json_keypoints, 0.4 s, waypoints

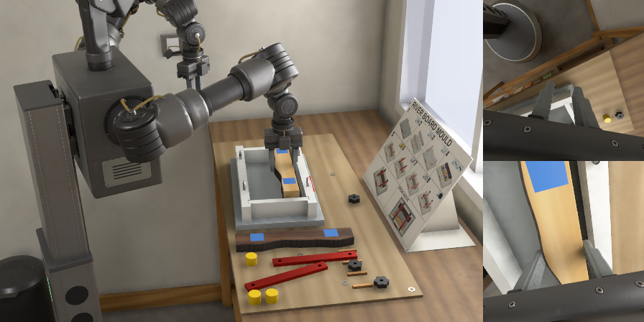R 557 -7 976, 0 0 -100, 93 -36 0, 57. L 396 293 1136, 0 0 -100, 85 53 0, 29. Base. Camera -255 -1592 1904, 35 82 -45, 91 -41 -4
{"right": {"points": [556.4, -7.0, 1096.0, 520.8, 6.4, 976.0, 592.3, -21.1, 976.1]}, "left": {"points": [396.1, 293.0, 1255.6, 416.8, 305.6, 1135.5, 375.4, 279.8, 1135.6]}, "base": [0.0, 0.0, 0.000]}

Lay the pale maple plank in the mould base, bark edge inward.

{"right": {"points": [556.6, -7.3, 1092.5, 525.7, 4.4, 972.5, 587.9, -19.6, 972.6]}, "left": {"points": [396.0, 292.6, 1255.7, 416.7, 305.2, 1135.7, 375.3, 279.4, 1135.8]}}
